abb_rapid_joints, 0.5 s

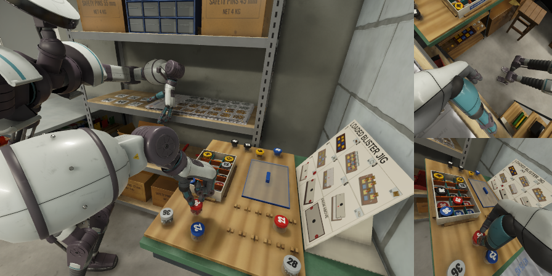R joints 100 75 -77 125 67 -54 30, 638 -282 928, -1 4 -100, 91 42 0, 3, tips 21 41 154, 24 74 156, 9 54 82. L joints 57 77 -22 130 105 -104 20, 383 347 984, -73 14 -67, -51 53 68, 119, tips 21 14 152, 30 -130 154, 6 -130 154. Torso joints 409. Base. Camera 645 -735 1352, 3 90 -44, 100 -2 4
T_ROB_R: MoveAbsJ [100.2,75.3,-76.8,124.5,67.4,-53.9,30.0], vmax, fine, tool0;
T_ROB_R: g_MoveTo 2.5;
T_ROB_R: Set_thumb [21.3,41.2,153.7];
T_ROB_R: Set_index [24.4,73.9,155.6];
T_ROB_R: Set_middle [8.6,54.3,82.5];
T_ROB_L: MoveAbsJ [56.7,77.2,-22.3,129.8,105.4,-103.7,19.5], vmax, fine, tool0;
T_ROB_L: g_MoveTo 119.0;
T_ROB_L: Set_thumb [21.4,13.5,151.9];
T_ROB_L: Set_index [29.9,-129.6,153.6];
T_ROB_L: Set_middle [5.8,-130.1,154.5];
Set_torso [408.9];
Set_base [0.0,0.0,0.0];

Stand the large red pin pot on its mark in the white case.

T_ROB_R: MoveAbsJ [103.8,65.9,-75.1,128.8,63.3,-64.1,42.1], vmax, fine, tool0;
T_ROB_R: g_MoveTo 0.0;
T_ROB_R: Set_thumb [22.3,48.2,151.7];
T_ROB_R: Set_index [24.9,67.9,153.6];
T_ROB_R: Set_middle [8.7,55.0,81.5];
T_ROB_L: MoveAbsJ [56.6,77.3,-22.2,129.9,105.4,-103.6,19.5], vmax, fine, tool0;
Set_base [-0.1,-0.1,0.0];
